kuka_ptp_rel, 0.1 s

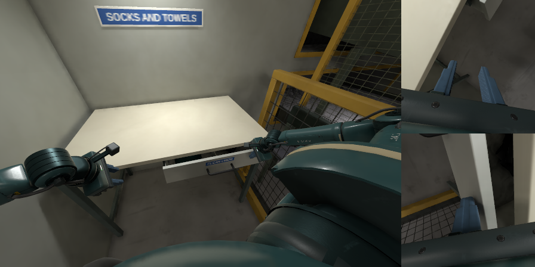R joints 76 96 -114 100 -114 32 -50, 348 -563 768, 38 -13 -92, 86 -33 40, 0. L joints 86 33 -95 109 -115 61 -11, 489 32 914, 38 -31 -87, -92 0 -40, 38. Torso joints 373. Base. Head -35 38. Camera 100 -50 1314, 65 -45 -62, -57 -82 0

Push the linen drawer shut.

R: PTP_REL {A1 -0.04, A2 -1.23, A3 0.34, A4 -1.78, A5 1.55, A6 -0.25, A7 -1.16}
